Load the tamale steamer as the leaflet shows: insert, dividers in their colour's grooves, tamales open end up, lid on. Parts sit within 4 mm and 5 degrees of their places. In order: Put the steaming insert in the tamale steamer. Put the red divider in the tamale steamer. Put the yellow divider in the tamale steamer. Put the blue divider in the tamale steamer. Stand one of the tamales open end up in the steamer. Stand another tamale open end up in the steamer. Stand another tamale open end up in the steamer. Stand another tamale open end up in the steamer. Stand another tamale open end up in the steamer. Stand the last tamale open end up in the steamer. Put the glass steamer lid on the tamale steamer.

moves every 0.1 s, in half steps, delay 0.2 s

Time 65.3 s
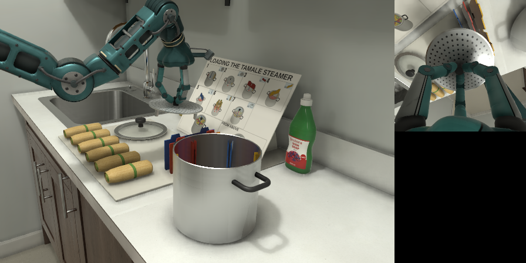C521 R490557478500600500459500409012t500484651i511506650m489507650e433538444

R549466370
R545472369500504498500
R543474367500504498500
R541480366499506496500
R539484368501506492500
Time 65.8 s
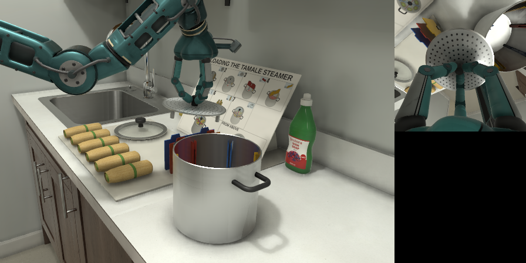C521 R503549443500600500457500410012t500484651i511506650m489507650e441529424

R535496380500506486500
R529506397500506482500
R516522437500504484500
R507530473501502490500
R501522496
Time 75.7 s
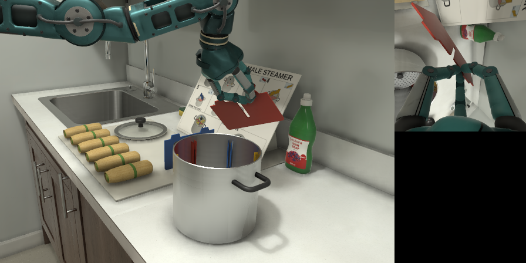C521 R533547444560575528579439495000t500492648i509505649m494503648e447505423

R496452466481436478500
R490450469477436481500
R484446472476436483500
R476450473470436486500
R473454475466436490500
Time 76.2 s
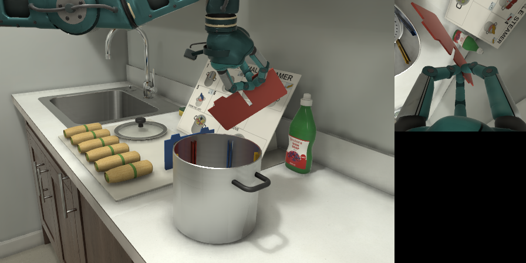C521 R532535435551571549553429547000t500492648i509505649m494503648e448497416

R469464478463436493500
R467474480461436495500
R465486480459436497500
R467492480461434497500
R467504482461432497500
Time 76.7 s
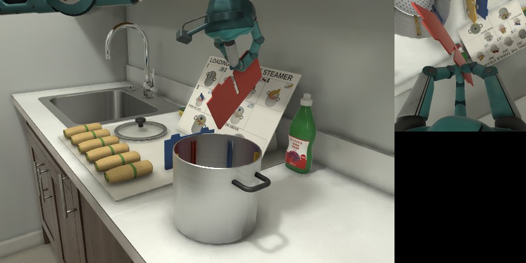C521 R523525429526584547507449586000t500492648i509505649m494503648e448493418

R468510484463432497500
R468518486466432498500
R470524488467432498500
R472532490467432498500
R474540489469432498500
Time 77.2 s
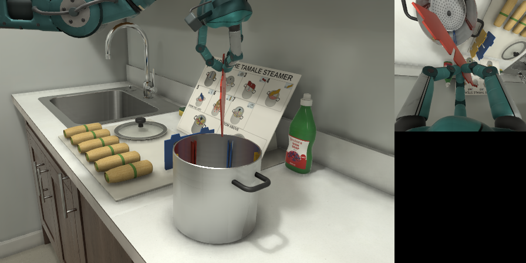C521 R514528423505597526450480584000t500492648i509505649m494503648e447507422

R481544492473436497500
R485544496477444497500
R492540497486462498500
R496534499492478499500
R498520498
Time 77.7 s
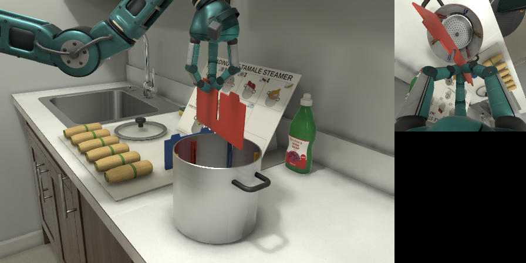C521 R509539421500600502411499546000t500492648i509505649m494503648e443525424

R498506500500498500500
hold
hold
hold
R500514500498502500500
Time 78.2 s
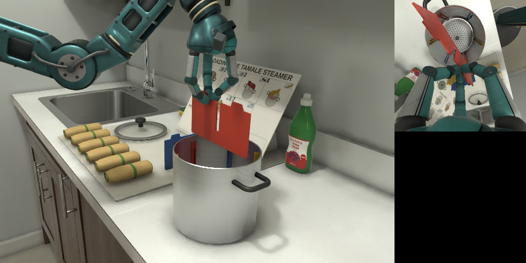C521 R508542421500600500408500540000t500492648i509505649m494503648e442527424

R502528500496506501500
R502534502496506501500
R500532502
R498534500
R500536498
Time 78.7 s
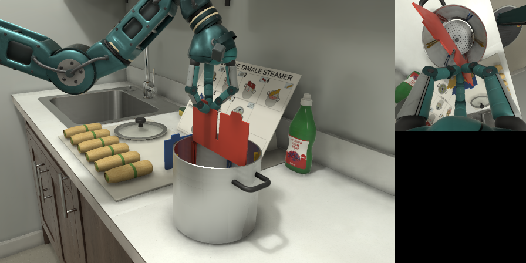C521 R509549421500600498410501543000t500492648i509505649m494503648e440531425

R500548498
R498560500
R498568500
R500566500
R500552500
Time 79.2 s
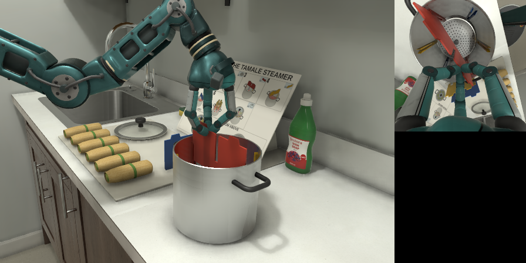C521 R509563420500600498410501543000t500492648i509505649m494503648e436539425

R498536500
R498520500
hold
hold
hold
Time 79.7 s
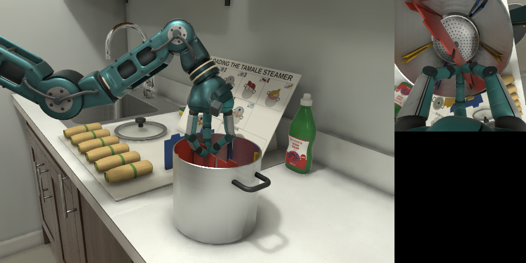C521 R509572421500600498410501543000t500492648i509505649m494503648e434543425

hold
hold
R498496498
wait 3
R498500498t500509495i483490489m515492490
Rt500502500i491495496m506496497
Rt500494504i501501502m496502503
R498498500t500492504i505503503m492505504
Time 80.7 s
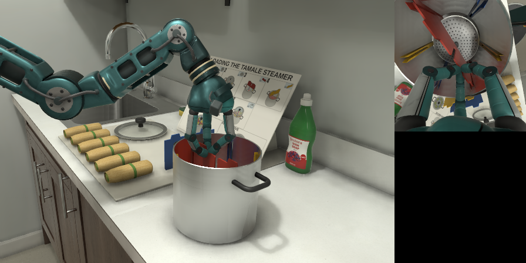C521 R509572421500600498410501543001t500492648i509505649m494504648e434543425

R498492500t500491504i505503503m491505504
R498484500t500493502m492504503
R500462500t500498501m497502501
R499444508500496500500t500501500m501500500
R489446540502482500500i499500500
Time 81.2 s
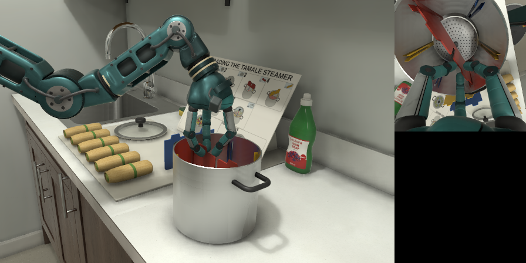C521 R509568420500600497410501543019t500482653i514508653m484509653e435541425

R478460576504468499500
R471484601504464499500
R470502613502464502500
R471518617502466502500
R473528615502468502500
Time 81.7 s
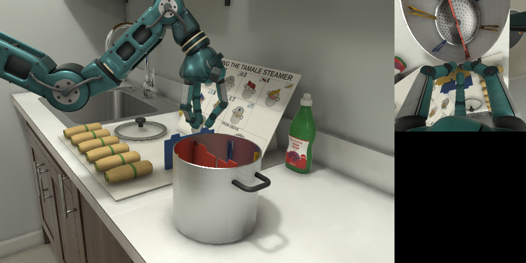C521 R503560441500600500402501519016t500484653i514508653m486508653e434541433

R475536600500470500500
R478540582500472500500
R486542550500482500500
R494538519500492500500
R498524502
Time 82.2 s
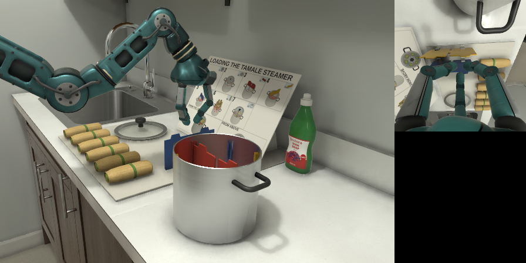C521 R497569465500600499400500493016t500484653i514508653m486508653e427546444

hold
hold
hold
R507514491500498500500
R512530482500496500500
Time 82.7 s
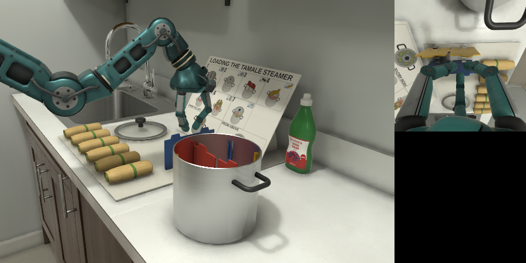C521 R497572465500600500400500492016t500484653i514508653m486508653e426548443

R512540480
R510544485
R505542493
R500534498
R498520500
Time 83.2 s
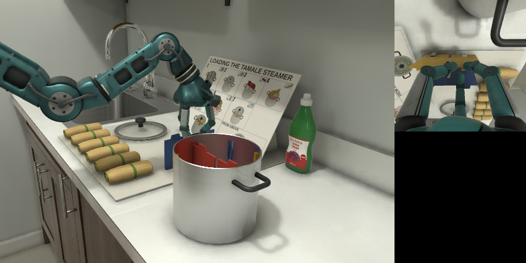C521 R500582461500600500400500490016t500484653i514508653m486508653e425550440

hold
hold
hold
R500500500500498500500t500506500i495497500m505497500
hold
Rt500506500i495497500m505497500
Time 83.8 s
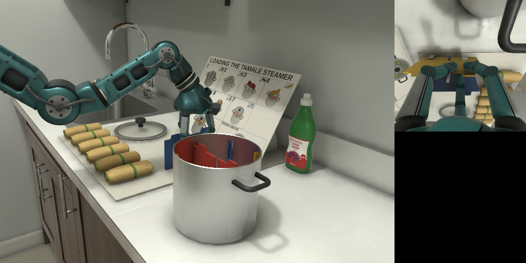C521 R500585461500600500400500490016t500484653i514508653m486508653e424552440

Rt500506499i495497499m501499499
Rt500506499i495497499
Rt500505498i494497497m507496497
Rt500511493i486492490m518490490
Rt500518488i477487482m526485482
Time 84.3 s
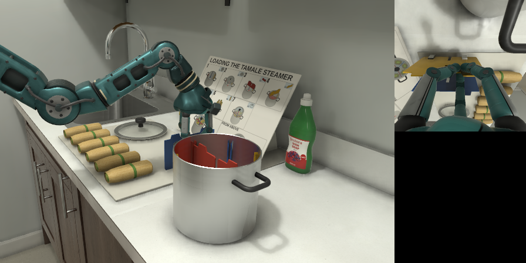C521 R500585461500600500401500490004t500492653i508504653m488507653e424552440

R498488500t500520487i475486480m528484479
R500468500
R500446498502504500500
R499434496502510502500
R498418484502516502500
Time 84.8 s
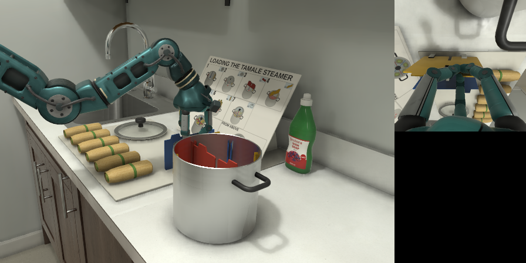C521 R500580461500600500401500490000t500493652i506503651m491505652e426550440

R496400466504520503500
R495392446504522503500
R497392434503520504500
R505402419500520502500
R514418405498520500500
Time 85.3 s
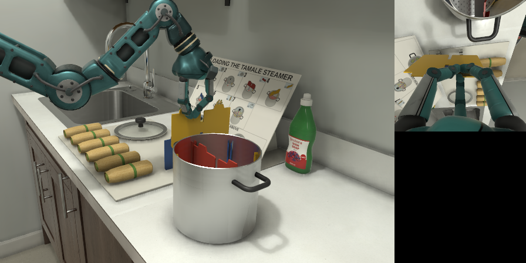C521 R499556453499600503400498506000t500494651i506503651m491505652e434539438

R518438393496522501500
R521456386496526501500
R520476388496526499500
R515494399496526499500
R508510424496522499500
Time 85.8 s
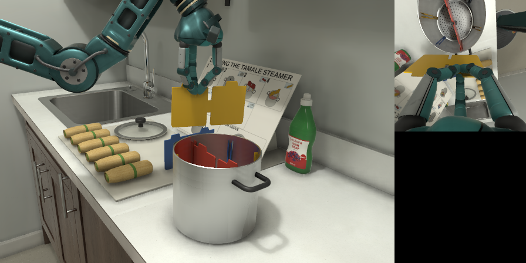C521 R503538426499600502404498527000t500494651i506503651m491505652e442528424

R503524459498514498500
R500526486498508498500
hold
hold
R500500500
